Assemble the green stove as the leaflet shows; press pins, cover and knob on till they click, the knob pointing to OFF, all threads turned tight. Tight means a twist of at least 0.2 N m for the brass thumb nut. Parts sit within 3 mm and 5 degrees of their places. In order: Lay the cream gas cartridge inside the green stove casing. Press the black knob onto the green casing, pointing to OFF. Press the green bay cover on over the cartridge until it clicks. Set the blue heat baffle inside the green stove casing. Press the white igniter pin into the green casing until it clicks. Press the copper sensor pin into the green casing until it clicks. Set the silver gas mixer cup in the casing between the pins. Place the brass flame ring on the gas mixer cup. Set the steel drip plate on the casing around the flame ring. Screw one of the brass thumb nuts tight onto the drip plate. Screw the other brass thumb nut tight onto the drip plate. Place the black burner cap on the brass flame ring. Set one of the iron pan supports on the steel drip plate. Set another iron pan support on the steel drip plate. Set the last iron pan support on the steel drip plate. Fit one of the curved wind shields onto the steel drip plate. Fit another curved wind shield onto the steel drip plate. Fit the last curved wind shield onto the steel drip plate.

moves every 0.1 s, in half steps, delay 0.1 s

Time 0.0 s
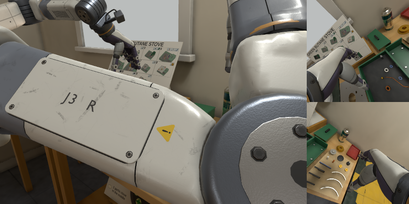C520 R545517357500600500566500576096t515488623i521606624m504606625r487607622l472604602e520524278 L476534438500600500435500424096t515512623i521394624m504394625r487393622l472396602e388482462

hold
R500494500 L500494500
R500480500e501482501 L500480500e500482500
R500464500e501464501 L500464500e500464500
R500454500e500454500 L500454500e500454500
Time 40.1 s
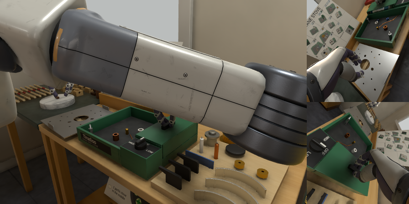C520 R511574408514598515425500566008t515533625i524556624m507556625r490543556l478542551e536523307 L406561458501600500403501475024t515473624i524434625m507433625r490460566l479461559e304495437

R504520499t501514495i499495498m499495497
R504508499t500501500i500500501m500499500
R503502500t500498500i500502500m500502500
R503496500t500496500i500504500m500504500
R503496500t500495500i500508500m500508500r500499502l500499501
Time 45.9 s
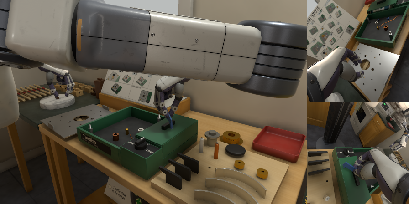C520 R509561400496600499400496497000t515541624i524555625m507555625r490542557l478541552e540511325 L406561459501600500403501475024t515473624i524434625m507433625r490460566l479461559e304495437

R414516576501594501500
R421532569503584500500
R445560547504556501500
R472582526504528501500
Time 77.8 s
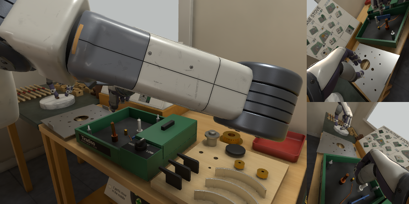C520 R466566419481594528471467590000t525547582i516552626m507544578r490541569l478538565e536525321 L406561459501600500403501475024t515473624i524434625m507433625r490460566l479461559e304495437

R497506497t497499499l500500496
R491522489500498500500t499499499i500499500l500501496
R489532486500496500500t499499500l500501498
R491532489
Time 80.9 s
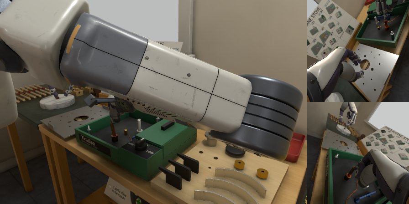C520 R465575416480593532469463588000t521544580i517550625m506543574r490540567l478539560e535529317 L406561458501600500403501475024t515473624i524434625m507433625r490460566l479461559e304495437

R500556494
Ri501495498
Ri501493498
Ri501490497
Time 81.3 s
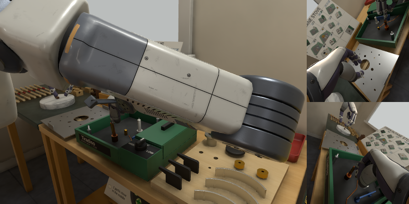C520 R465575416480592532469462587000t521544580i516554626m506543574r490540567l478539560e535529316 L406561458501600500403501475024t515473624i524434625m507433625r490460566l479461559e304495437

Ri502486495
Ri502487496
R497556497i502486495
R499560496i502487495
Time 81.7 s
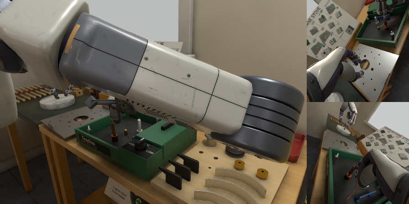C520 R465576416479592533469462587000t521544580i516554626m506543574r490540567l478539560e534529316 L406561458501600500403501475024t515473624i524434625m507433625r490460566l479461559e304495437

R497562494i503486495
R497564494i503483493
R499564496i503481493
Ri504480492
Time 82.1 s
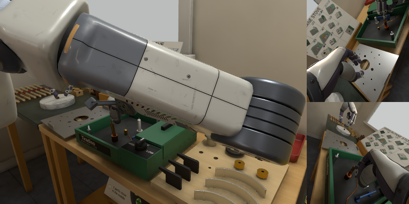C520 R465576416479592534469461587000t521544580i516555627m506543574r490540567l478539560e534529315 L406561458501600500403501475024t515473624i524434625m507433625r490460566l479461559e304495437

hold
Ri504479492
R499560496i504478491
R496546499i504477491
R496528501i504479492e502500521
R494510506i504478491
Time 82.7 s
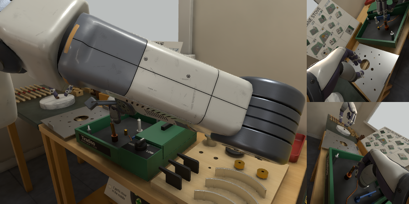C520 R465576416480592533469462587000t521544580i517551625m506543574r490540567l478539560e535529316 L406561458501600500403501475024t515473624i524434625m507433625r490460566l479461559e304495437

R493494504i504481491
R490474501i503484492
R492454500i502491495
R499444501i499504502
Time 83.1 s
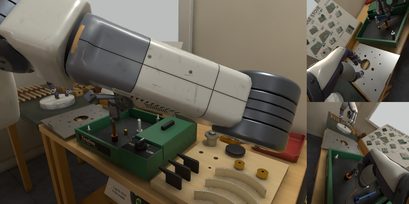C520 R465574417480594528469467589000t521543580i519536619m506543574r490540567l478539560e535528319 L406561459500600500403500475024t515473624i524434625m507433625r490460566l479461559e304495437

R501450501i499507503
R501470501t500501500i499507503
Ri499505502
Ri499504502
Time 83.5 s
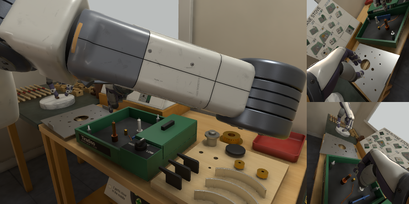C520 R464564417480594528469467589000t521544580i518543622m506543574r490540567l478539560e537523320 L406561459501600500403501475024t515473624i524434625m507433625r490460566l479461559e304495437

hold
Ri500502501
Ri500502501
R500504500
R503516503
